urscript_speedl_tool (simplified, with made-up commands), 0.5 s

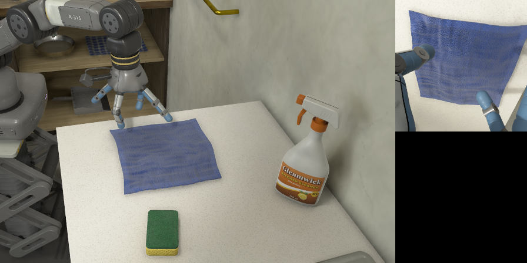R -109 569 765, 7 100 -3, 37 1 93, 66, tips 0 -45 123, 96 0 109, 0 35 123, -96 0 109. Camera 1629, 5 62 78, 100 -8 0

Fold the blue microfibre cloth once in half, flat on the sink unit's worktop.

speedl(in_tool([-0.043, -0.104, 0.096, 0.01, -0.08, 0.24]), a=5)
rq_move(185)
set_thumb([0.000, 0.032, 0.000])
set_index([0.000, 0.000, 0.000])
set_middle([0.000, -0.016, -0.001])
set_ring([0.000, 0.000, 0.000])
